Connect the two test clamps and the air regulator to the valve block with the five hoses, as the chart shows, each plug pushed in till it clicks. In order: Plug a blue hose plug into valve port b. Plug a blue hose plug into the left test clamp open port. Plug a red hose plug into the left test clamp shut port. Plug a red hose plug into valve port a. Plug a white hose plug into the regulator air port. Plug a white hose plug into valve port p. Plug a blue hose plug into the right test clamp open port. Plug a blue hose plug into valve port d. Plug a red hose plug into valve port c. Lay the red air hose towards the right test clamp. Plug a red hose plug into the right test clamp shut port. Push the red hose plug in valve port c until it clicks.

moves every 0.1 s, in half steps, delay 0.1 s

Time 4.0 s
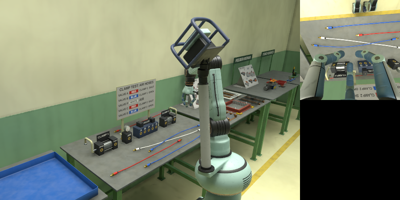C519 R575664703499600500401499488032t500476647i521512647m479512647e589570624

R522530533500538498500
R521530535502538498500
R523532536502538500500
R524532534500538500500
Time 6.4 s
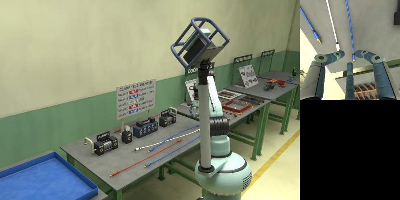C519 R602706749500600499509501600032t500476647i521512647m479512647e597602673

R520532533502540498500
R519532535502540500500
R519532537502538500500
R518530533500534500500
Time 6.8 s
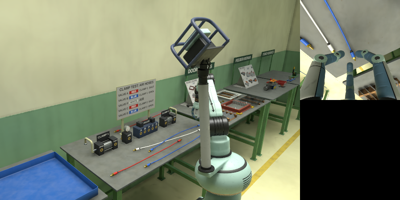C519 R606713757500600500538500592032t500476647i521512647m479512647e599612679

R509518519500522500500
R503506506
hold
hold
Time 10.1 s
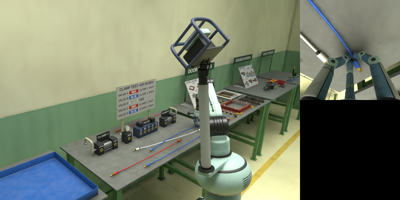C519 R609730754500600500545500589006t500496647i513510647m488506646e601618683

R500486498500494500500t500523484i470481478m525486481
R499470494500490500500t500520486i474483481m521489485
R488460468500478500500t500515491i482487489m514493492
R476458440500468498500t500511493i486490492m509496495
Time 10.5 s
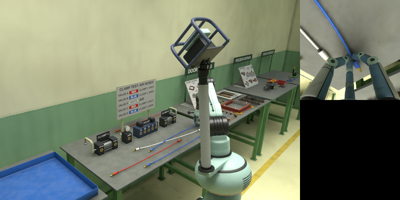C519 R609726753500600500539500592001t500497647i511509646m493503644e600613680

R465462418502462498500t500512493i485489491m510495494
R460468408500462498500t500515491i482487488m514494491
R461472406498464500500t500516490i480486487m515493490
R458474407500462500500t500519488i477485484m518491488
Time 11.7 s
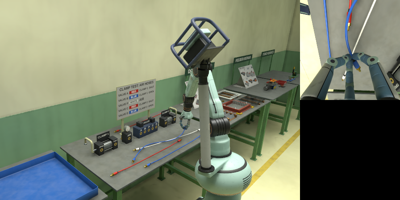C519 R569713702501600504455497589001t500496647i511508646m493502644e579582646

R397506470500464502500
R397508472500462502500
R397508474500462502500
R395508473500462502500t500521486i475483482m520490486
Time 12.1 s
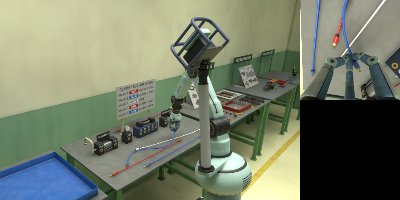C519 R547714695500600504431497573001t500496647i510508646m493502643e570584644

R397508474502464502500t500523485i474482480m522489484
R397510474502464502500t500524484i472482479m523489483
R398512480500462502500t500519488i478485485m517492489
R405514487500462502500i477484484m518492488
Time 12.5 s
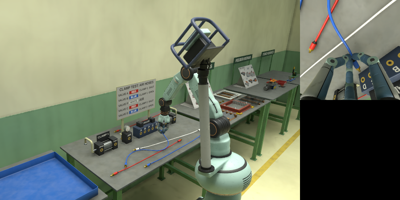C519 R523716689498600505413496550001t500496647i510509646m493502644e560589643

R429518502502464502500i479485485m517492489
R453518516502466502500t500516490i481487488m514494491
R478512513500478502500
Rt500518489i480486486m516493490
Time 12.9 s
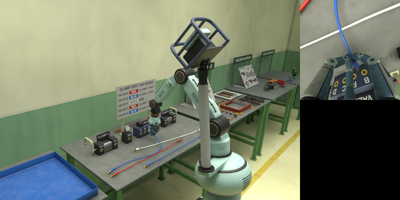C519 R509720690497600504403495526001t500496647i510509646m493502644e554594646

Rt500519488i479485485m517492489
R500498500
hold
hold
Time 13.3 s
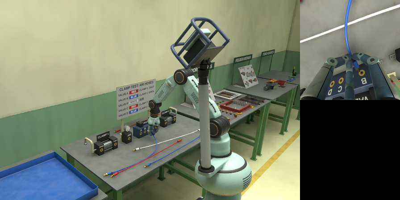C519 R509720690496600504403495524001t500496647i510509646m493502644e554594646

hold
R494506511500492500500
R489512521500484500500
R489510519
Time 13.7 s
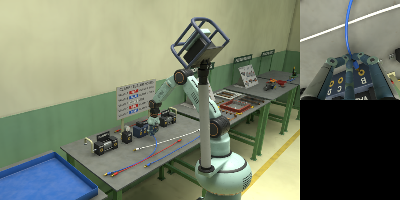C519 R508721692496600504402495521001t500496647i510509646m493502644e553596647

R490502513
R493500507
R493502507
R493502507
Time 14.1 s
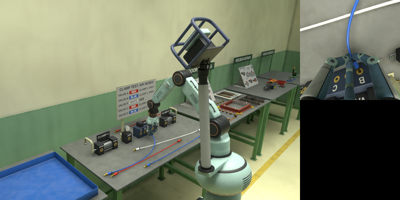C519 R506722695496600504402495518001t500496647i510509646m493502644e552598648

R493500507
R495498505t500517490i481487488m514494491
Rt500513492i485489491m510496494
Rt500516491i483487489m513495492
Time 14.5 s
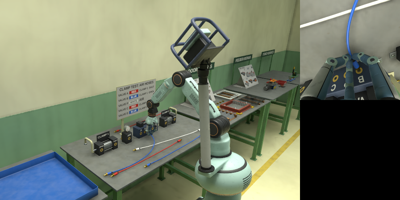C519 R505722696496600504402495518001t500495647i510509646m493502644e551599649

Rt500518489i480486486m516493490
R497500504t500522486i476484482m520491486
R495500507t500524484i474482480m522490484
R492498511t500525483i472482478m523490482
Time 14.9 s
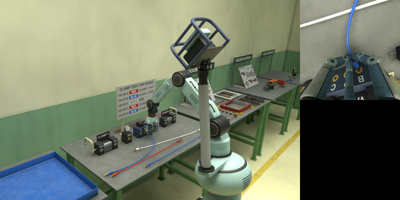C519 R505722696496600504402495518001t500495647i510508646m493501643e551599649

R488496513
R486496512i473482478m522490483
R486498512
R484500516t500525483
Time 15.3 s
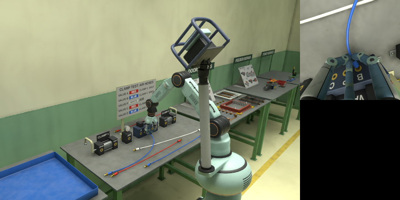C519 R504722697496600503402496518000t500495647i510508646m493501643e551600650

R481500518
R484500516
hold
R488500513
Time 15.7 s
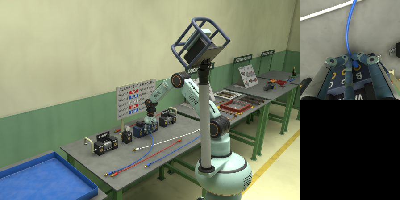C519 R503722698497600503402496518001t500494648i510507646m494500643e550602650

R495500507
R502500500
R504500499
R505500497
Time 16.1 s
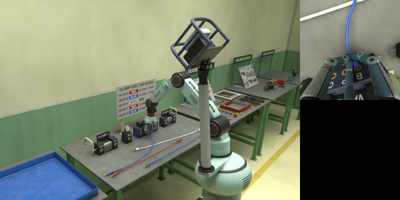C519 R503722698496600504402495518000t500495647i510508646m494501643e551600650

R505500497
Ri473482479m521490484
R500500500t500514489i481487486m514494490
R500500502t500495497i497496496m498503500
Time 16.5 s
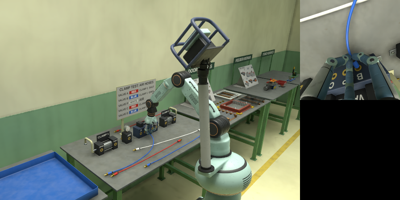C519 R503722698496600504402495518000t500495647i510508646m494501643e551600650

Rt500483500i509503500m487510503
Rt500483500i511505501m485512505
R500498500t500483501i512505501m486511504
Rt500493500i506503501m490508503
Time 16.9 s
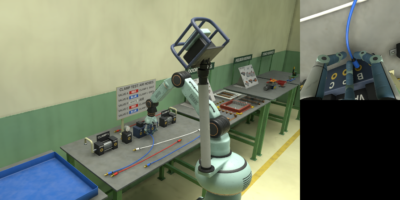C519 R504722698496600504402495518028t500477646i520511646m482509646e551600650

Rt500498500i502501500m492507501
R498496502500498500500t500501500i499500500
R501480494500494500500m493507501
R500462482500490500500m494507502
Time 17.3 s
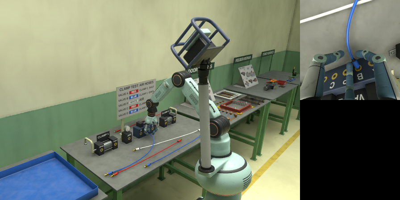C519 R504720697495600504401495516035t500475646i521512647m477513646e552598648

R488456456498482498500m498503501
R471458431498474498500m503497500
R459468416498472498500m504496499
R456482409498472498500m504496499
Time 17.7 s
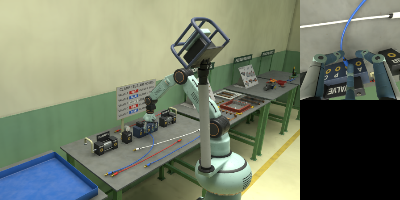C519 R499711683496600503400496499035t500475646i521512646m476514647e552592640

R454492409498470500500
R452500409498470500500
R452502407498470500500
R453504405498470498500
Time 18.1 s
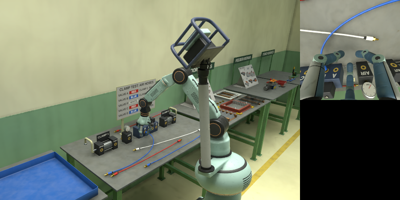C519 R488711663496600502403497476033t500475646i521512646m479512647e548590631

R452504407498472498500
R452504407498470500500
R452502409500470500500
R452502407500472500500
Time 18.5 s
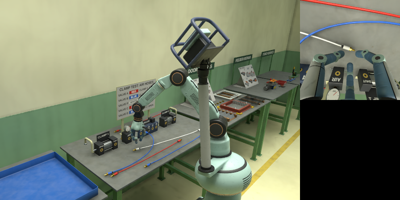C519 R478711642497600501411498455033t500475646i521512646m479512647e543591623

R454504407498472500500
R454504407498470500500
R452502407498470500500
R451502404500470498500
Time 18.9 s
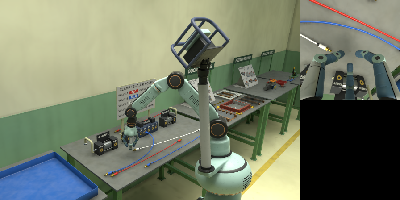C519 R468712621498600500423498436033t500475646i521512646m479512647e536594614

R453504405500470500500
R454504407498472500500
R452504407498472500500
R452506407500470500500
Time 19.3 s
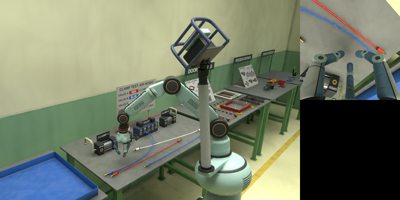C519 R457713600499600500439499421033t500475646i521512646m479512647e529600604

R454510409500470500500
R455514413500470500500
R464516426500472500500
R473516444500474500500
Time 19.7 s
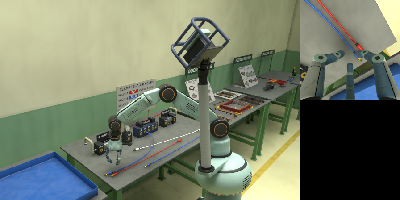C519 R448716581500600500459500409033t500475646i521512646m479512647e523610594

R486510472500484500500
hold
hold
hold
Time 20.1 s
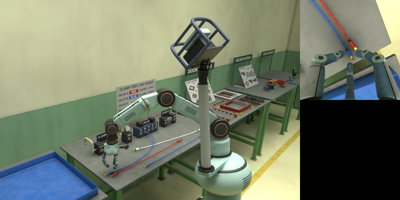C519 R446717577500600501466501406033t500475646i521512646m479512647e521612592

R486518502
R469538504
R469552506500502500500
R479556505
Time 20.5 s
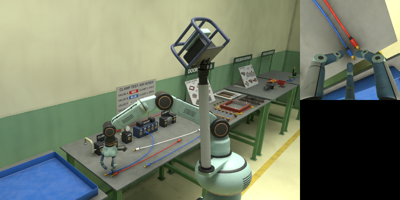C519 R442724578501600500465501406033t500475646i521512646m479512646e517621592

R490546503
R498532500
R500518500
hold
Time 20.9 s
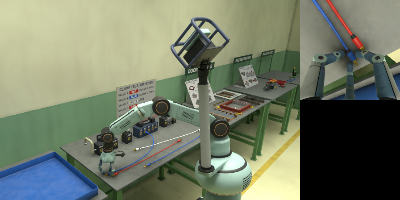C519 R440730578500600500465500406033t500475646i521512646m479512646e515626591

hold
R506504515
R512500530m500500501
R518500533i501499501
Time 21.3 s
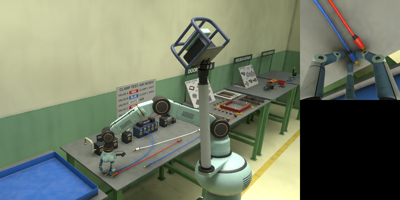C519 R441730581500600500465500406033t500476646i520513646m479512646e516624593

R520500527
R512500514
hold
R500502500
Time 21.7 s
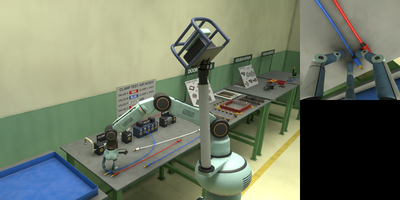C519 R444730585500600500465500406033t500476646i521512647m479512647e517621595

hold
R502502500
R506500501m500499500
R508498501500498500500i501499500
R506498501
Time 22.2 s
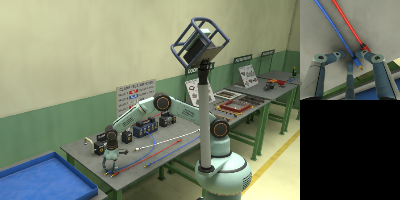C519 R445730585500600500465500406033t500476646i521512647m479512647e517620595

R502500500t500504501i495497500m505497500
R500504500t500504501
Rt500505500i495498500m505497500
R500504500t500506500i495498500m506497500
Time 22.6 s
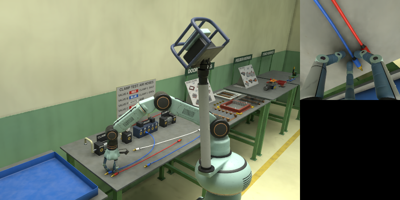C519 R445730585500600500466500406023t500479647i517509647m483509647e517620596

Rt500506500i495498500m505497500
R500506500t500506500i495498500m505497500
Rt500506500i499500500
R500508500t500506499m501500499
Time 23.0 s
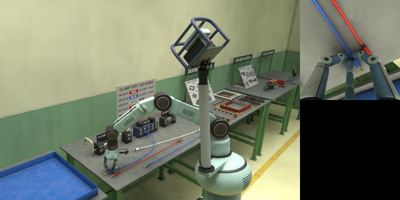C519 R445730585500600500466500406013t500487647i514507647m487507647e517620595

R502510500t500506499
Rt500506500
hold
Rt500505500
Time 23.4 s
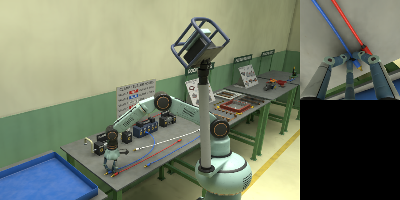C519 R445730585500600500466500406010t500493647i514509647m486507647e517620596

Rt500506500
Rt500506500
Rt500506497i493494497m507496497
Rt500514490i481487488m519490489
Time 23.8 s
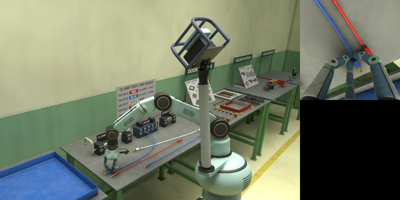C519 R445730585500600501466501406007t500497648i514510647m488507646e517620596

R499508496t500522484i471481479m527485481
R498500498t500523484i471481478m526486481
R500490500
R500478500
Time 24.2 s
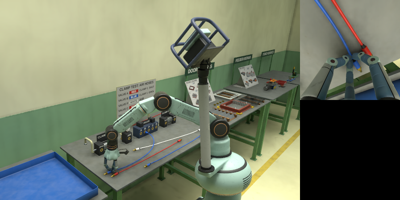C519 R445730585500600500466500406001t500497646i511508646m493503644e517619596

R500472500
R500482500
hold
hold
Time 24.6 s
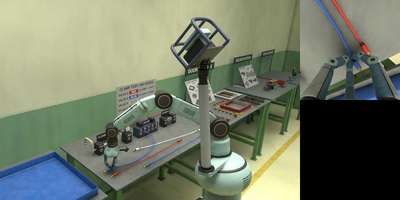C519 R445726585500600500466500406001t500497646i511508646m493503644e518617596

R500486500500504500500
R500472500500510500500
R501468504498522500500
R498468512498532502500
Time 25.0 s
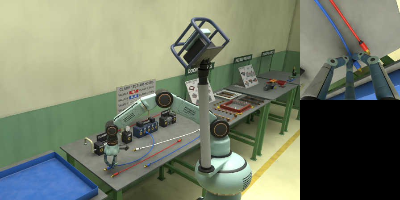C519 R445721585500600500457500410001t500497646i511508646m493503644e520614596

R497472522500536502500
R496478528500538500500
R496482532500538500500
R496486532500536502500
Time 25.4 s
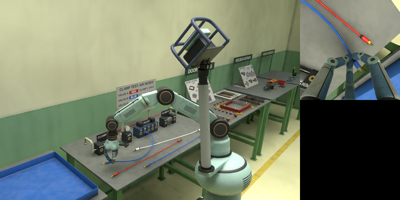C519 R444716591499600500433499426000t500497646i511508646m493503644e521612599

R496490532500536502500
R493490533500536502500
R493492535500536502500
R495498536500538502500
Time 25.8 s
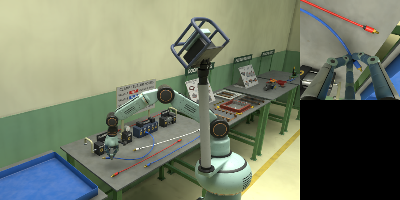C519 R443714598497600500415498447000t500497646i511508646m493503644e522611603

R495504534500538502500
R493506533500536502500
R493508533502536500500
R493512533502538500500
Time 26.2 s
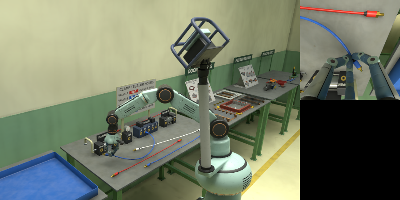C519 R442715606496600501404497473000t500497646i511508646m493503644e521612606

R494514531500536502500
R494514531500536502500
R490514529502536502500
R486514526502536502500
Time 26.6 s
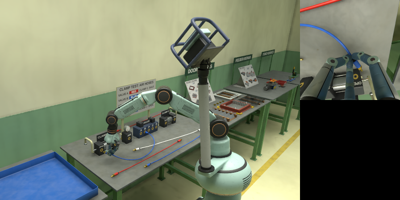C519 R440718613496600503400496501000t500497646i511507646m493503644e520615608

R483518524502538502500
R481516520502536502500
R488510511500522502500
hold
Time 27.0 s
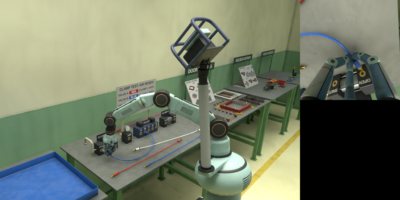C519 R436721617495600504403495525000t500497646i512507646m493503644e518621610

R500500500500500500500
hold
hold
R494504511
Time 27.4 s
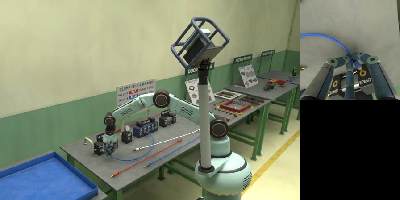C519 R436721617496600504403495525000t500497646i512507646m493503644e518621610

R487506522498502498500
R487506520
R490502511
R493500507
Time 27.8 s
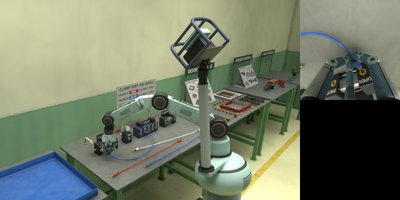C519 R434722621497600503403496526000t500497646i512507646m493503644e516625611

R495502507
R493502509
R491500509
hold
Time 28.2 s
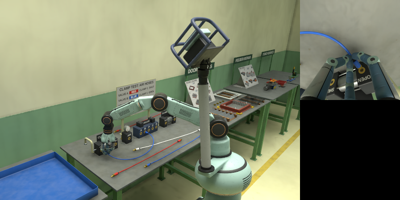C519 R433722622497600503403496526000t500497646i512507646m493503644e515628612

hold
hold
R494498503
R489496507
R486496510
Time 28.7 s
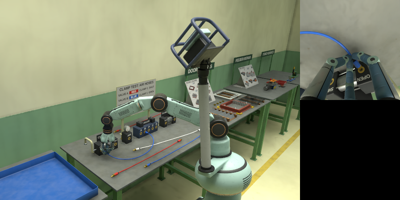C519 R432722623497600504403496526000t500497646i512507646m493503644e515629612

R486498512
R486500512
R486500512
R486502514
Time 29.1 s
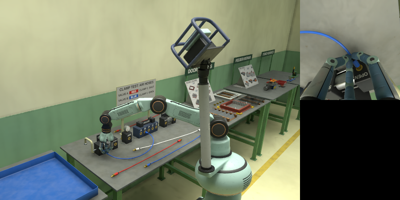C519 R430722624497600503403496526000t500496647i512505646m493501644e514633612

R486502516t500525483m523490482
R488502513
hold
R497500504
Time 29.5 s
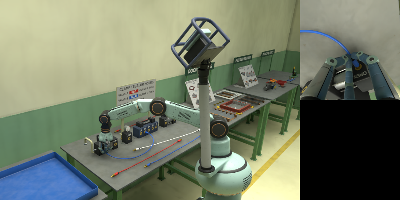C519 R429722625497600503403497526000t500495647i512505646m493500643e513635613

R504500499
R506500497
R507500495
Rt500522486i475486482m520490485
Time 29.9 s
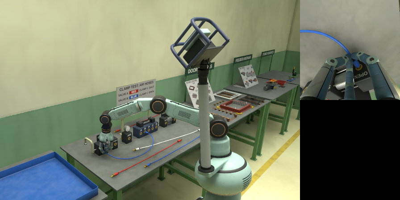C519 R430722624496600504403496526000t500496647i511506646m493503644e514631613

Rt500520487i476486483m519490486
Rt500511492i483490489m512494492
R500498500t500493497i498499496m497502499
Rt500479501i508505500m487508502
Rt500480500i509507500m486509503
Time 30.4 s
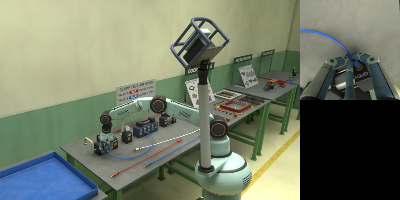C519 R430722624496600504404496526004t500493645i513506646m491503643e514631613

Rt500481501i509506501m488509503
Rt500494500i505503501
R500498500500498500500t500500501i501501501m498502501
R505486495500494500500
